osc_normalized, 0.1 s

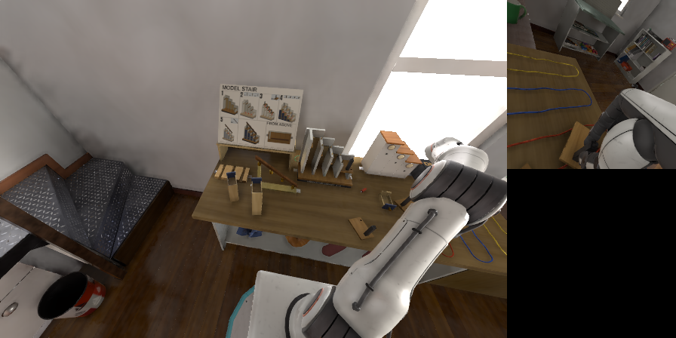R 511 -520 79, 0 0 -100, -74 -67 0, 0, tips 21 50 176, 23 79 178, 9 61 96, -14 58 86, -30 57 77. Base. Camera 22 168 719, 69 13 -71, 18 -98 0

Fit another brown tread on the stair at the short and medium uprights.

[0.041, 0.041, 0.149, 0.000, -0.002, 0.150, 1.00, 0.000, 0.000, 0.000, 0.000, 0.000, 0.000, 0.000, 0.000, 0.000, 0.000, 0.000, 0.000, 0.000, 0.000, 0.000, 0.000, 0.000, 0.000]
